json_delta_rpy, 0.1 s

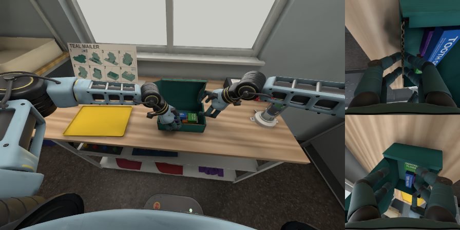R 520 -106 123, 35 42 -83, -92 0 -39, 52, tips 18 -34 131, 19 34 131, -19 34 131, -19 -32 130. L 447 21 56, 8 -42 -90, 100 1 9, 0, tips 19 5 130, 19 -7 130, -19 -6 130, -19 7 130. Base. Head 6 50. Camera 130 7 521, 63 6 -77, 10 -100 0

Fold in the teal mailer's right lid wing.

{"right": {"position": {"x": -2.0, "y": -2.3, "z": 0.1}, "rotation": {"roll": -0.2, "pitch": 0.5, "yaw": -0.4}, "grip": 0.46}}
